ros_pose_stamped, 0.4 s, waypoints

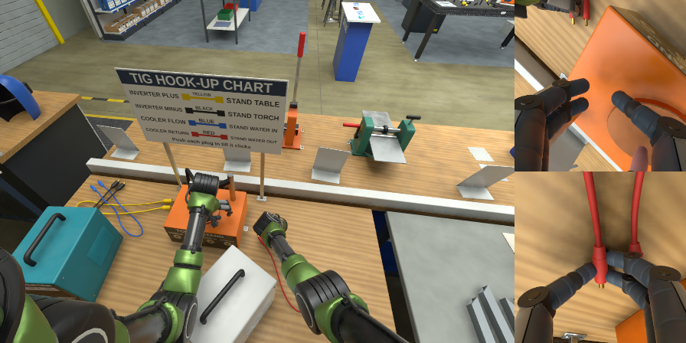R 600 41 19, 13 19 -97, -62 78 7, 8, tips 0 -12 143, 12 14 146, -12 12 146. L 577 231 185, 35 -31 -88, -46 76 -45, 24, tips 0 21 145, 12 -20 146, -12 -20 146. Base. Camera 112 15 978, 66 11 -74, 17 -99 0
right_pose: {position: {x: 0.6004, y: 0.0408, z: 0.0186}, orientation: {x: -0.325, y: 0.938, z: 0.071, w: 0.094}}
right_gripper: {position: 0.0077}
right_thumb: {thumb_x: 0.0000, thumb_y: -0.0121, thumb_z: 0.1434}
right_index: {index_x: 0.0115, index_y: 0.0136, index_z: 0.1463}
right_middle: {middle_x: -0.0115, middle_y: 0.0119, middle_z: 0.1464}
left_pose: {position: {x: 0.5771, y: 0.2308, z: 0.1847}, orientation: {x: -0.275, y: 0.931, z: -0.206, w: 0.126}}
left_gripper: {position: 0.0238}
left_thumb: {thumb_x: 0.0000, thumb_y: 0.0211, thumb_z: 0.1455}
left_index: {index_x: 0.0115, index_y: -0.0199, index_z: 0.1463}
left_middle: {middle_x: -0.0115, middle_y: -0.0197, middle_z: 0.1464}
base: {forward: 0.0000, left: 0.0000, turn_left: 0.000}

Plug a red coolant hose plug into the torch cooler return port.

right_pose: {position: {x: 0.6002, y: 0.0383, z: 0.0296}, orientation: {x: -0.326, y: 0.938, z: 0.070, w: 0.094}}
right_gripper: {position: 0.0000}
right_thumb: {thumb_x: 0.0000, thumb_y: 0.0179, thumb_z: 0.1254}
right_index: {index_x: 0.0115, index_y: -0.0137, index_z: 0.1317}
right_middle: {middle_x: -0.0115, middle_y: -0.0161, middle_z: 0.1314}
left_pose: {position: {x: 0.5774, y: 0.2275, z: 0.1847}, orientation: {x: -0.275, y: 0.931, z: -0.206, w: 0.125}}
left_gripper: {position: 0.0241}
left_thumb: {thumb_x: 0.0000, thumb_y: 0.0215, thumb_z: 0.1455}
left_index: {index_x: 0.0115, index_y: -0.0200, index_z: 0.1462}
left_middle: {middle_x: -0.0115, middle_y: -0.0196, middle_z: 0.1464}
base: {forward: -0.0002, left: 0.0005, turn_left: 0.000}
